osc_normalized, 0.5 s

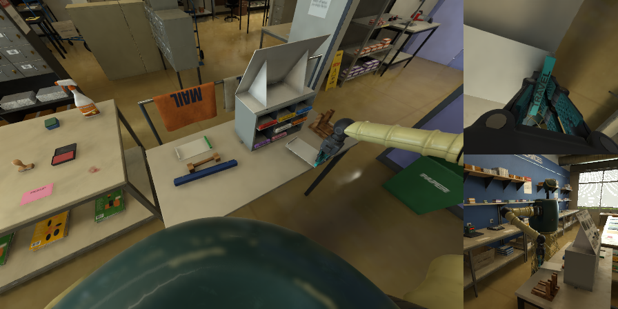R 724 -419 54, -1 0 -100, -68 -73 0, 13. Base. Head 8 51. Camera 125 9 766, 62 9 -78, 14 -99 0

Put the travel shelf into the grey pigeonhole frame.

[0.397, -0.050, -0.015, -0.001, 0.000, -0.258, 1.00, -0.001, 0.000, -0.001, 0.000, 0.000]
